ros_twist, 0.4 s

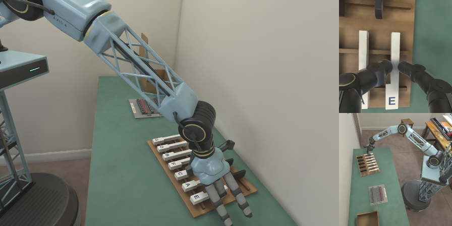R 981 -112 49, 32 16 -93, 59 -80 7, 7, tips 0 -17 175, 30 119 162, 0 14 178, -30 114 166. Base. Camera 879 -593 555, -12 87 -47, 98 18 10

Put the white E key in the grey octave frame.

twist: {linear: {x: -0.001, y: 0.001, z: 0.063}, angular: {x: 0.00, y: 0.00, z: 0.00}}
gripper: {position: 0.000}
thumb: {thumb_x: 0.000, thumb_y: 0.000, thumb_z: 0.000}
index: {index_x: 0.000, index_y: -0.025, index_z: 0.016}
middle: {middle_x: 0.000, middle_y: 0.000, middle_z: 0.000}
ring: {ring_x: 0.000, ring_y: -0.012, ring_z: 0.009}
cmd_vel: {linear: {x: 0.000, y: 0.000}, angular: {z: 0.000}}
